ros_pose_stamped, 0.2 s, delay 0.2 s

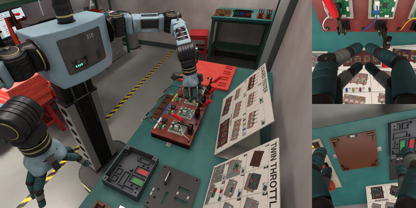R 418 -359 258, 0 0 -100, 0 100 0, 112, tips 19 -66 131, 19 66 131, -19 66 131, -19 -66 131. L 528 214 191, 24 4 -97, -17 99 0, 3, tips 18 9 131, 19 -10 131, -19 -10 131, -19 10 131. Base. Camera 787 -400 707, -48 60 -64, 81 59 -5
right_pose: {position: {x: 0.4177, y: -0.3594, z: 0.2579}, orientation: {x: 0.000, y: -1.000, z: -0.001, w: 0.001}}
right_gripper: {position: 0.1117}
right_thumb: {thumb_x: 0.0186, thumb_y: -0.0658, thumb_z: 0.1312}
right_index: {index_x: 0.0186, index_y: 0.0657, index_z: 0.1312}
right_middle: {middle_x: -0.0186, middle_y: 0.0657, middle_z: 0.1312}
right_ring: {ring_x: -0.0186, ring_y: -0.0657, ring_z: 0.1312}
left_pose: {position: {x: 0.5279, y: 0.2138, z: 0.1909}, orientation: {x: -0.083, y: 0.989, z: 0.008, w: 0.123}}
left_gripper: {position: 0.0030}
left_thumb: {thumb_x: 0.0185, thumb_y: 0.0093, thumb_z: 0.1306}
left_index: {index_x: 0.0186, index_y: -0.0098, index_z: 0.1312}
left_middle: {middle_x: -0.0186, middle_y: -0.0097, middle_z: 0.1313}
left_ring: {ring_x: -0.0186, ring_y: 0.0096, ring_z: 0.1310}
base: {forward: 0.0000, left: 0.0000, turn_left: 0.000}

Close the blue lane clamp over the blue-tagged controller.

right_pose: {position: {x: 0.4177, y: -0.3592, z: 0.2580}, orientation: {x: 0.000, y: -1.000, z: -0.001, w: 0.001}}
left_pose: {position: {x: 0.6019, y: 0.2806, z: 0.2049}, orientation: {x: -0.081, y: 0.977, z: 0.018, w: 0.198}}
left_gripper: {position: 0.0029}
left_thumb: {thumb_x: 0.0186, thumb_y: 0.0091, thumb_z: 0.1313}
left_index: {index_x: 0.0186, index_y: -0.0099, index_z: 0.1311}
left_middle: {middle_x: -0.0186, middle_y: -0.0097, middle_z: 0.1315}
left_ring: {ring_x: -0.0186, ring_y: 0.0095, ring_z: 0.1310}
